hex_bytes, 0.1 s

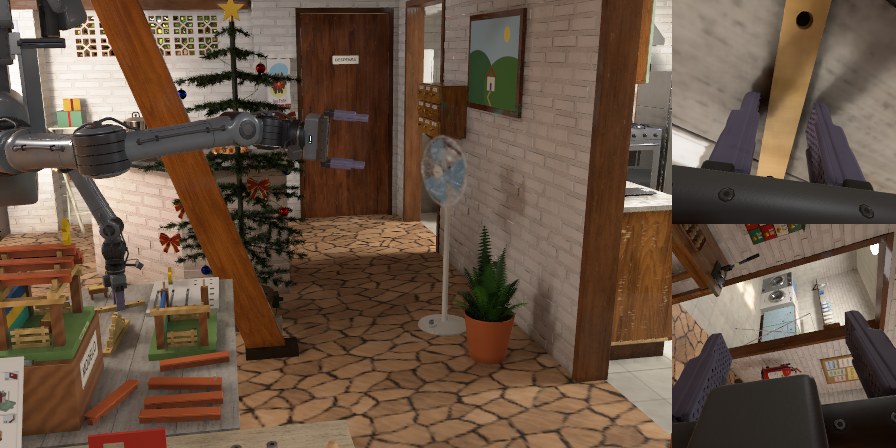R 52 194 1476, 99 10 -11, 8 -99 -12, 94. L -791 878 2293, 0 100 0, 49 0 -87, 39. Base. Camera 1692, 0 25 97, 100 1 0

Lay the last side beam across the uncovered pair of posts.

8008008008008008000007F7802804800800800FFF800800800
